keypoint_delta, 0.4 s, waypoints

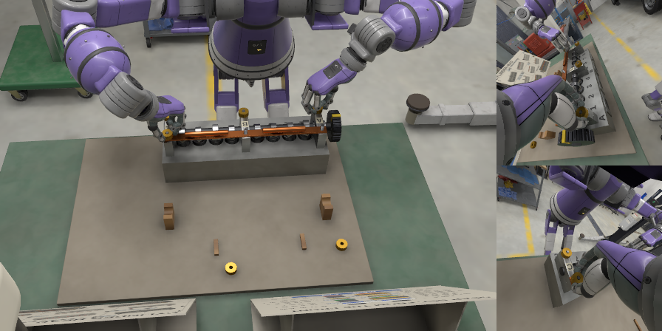R -182 846 826, -1 100 0, 64 1 77, 19, tips 14 30 124, 23 64 125, 6 64 125, -10 40 63. L 186 848 925, 0 100 0, 94 0 34, 21, tips 15 -30 125, 24 -67 125, 6 -65 126, -10 -40 66. Base. Camera 1001, 1 76 65, 100 -1 0

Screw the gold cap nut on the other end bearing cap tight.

R500500502501500530498500470t502509498i500496500m500496498r500500495 L499500498482500476517500528t501492497i499508499m500504497r500500496 B500500500
